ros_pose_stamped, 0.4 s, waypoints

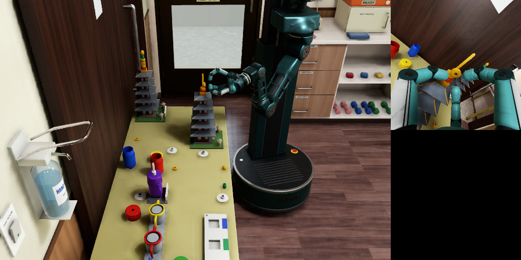R 255 -522 1032, -22 -97 -6, -94 20 26, 32, tips 0 -25 137, 21 12 136, -21 12 136. Base. Camera 1679 -915 1808, -80 19 -57, 23 97 -1
pose: {position: {x: 0.2549, y: -0.5224, z: 1.0321}, orientation: {x: 0.524, y: -0.504, z: 0.354, w: 0.589}}
gripper: {position: 0.0320}
thumb: {thumb_x: 0.0000, thumb_y: -0.0247, thumb_z: 0.1367}
index: {index_x: 0.0208, index_y: 0.0120, index_z: 0.1359}
middle: {middle_x: -0.0209, middle_y: 0.0121, middle_z: 0.1359}
base: {forward: 0.0000, left: 0.0000, turn_left: 0.000}

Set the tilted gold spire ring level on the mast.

pose: {position: {x: 0.2491, y: -0.5472, z: 1.0310}, orientation: {x: 0.524, y: -0.504, z: 0.354, w: 0.589}}
gripper: {position: 0.0328}
thumb: {thumb_x: 0.0000, thumb_y: -0.0253, thumb_z: 0.1360}
index: {index_x: 0.0218, index_y: 0.0121, index_z: 0.1354}
middle: {middle_x: -0.0208, middle_y: 0.0116, middle_z: 0.1357}
